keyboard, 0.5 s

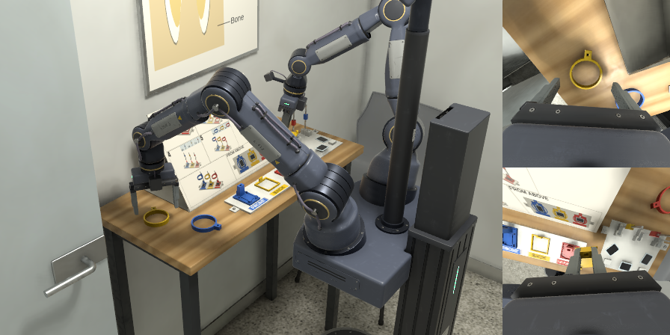R 106 871 1786, -18 98 7, 33 0 94, 19. L -265 957 1459, 0 100 0, 95 0 30, 100. Base. Camera 1868, 0 50 87, 100 0 0

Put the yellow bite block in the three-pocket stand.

R> a56 f50 s114 e16 j1 x19
